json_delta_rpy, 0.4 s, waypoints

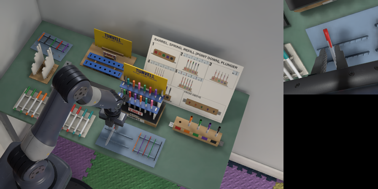R 418 -161 55, 0 0 -100, 3 -100 0, 21. Base. Camera -286 -540 1689, 48 17 -86, 41 -91 4

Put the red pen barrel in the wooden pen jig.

{"arm": {"position": {"x": 14.1, "y": 0.6, "z": -34.1}, "rotation": {"roll": 0.0, "pitch": -0.1, "yaw": 0.0}}, "base": {"forward": 0.1, "left": 0.1, "turn_left": 0.0}}
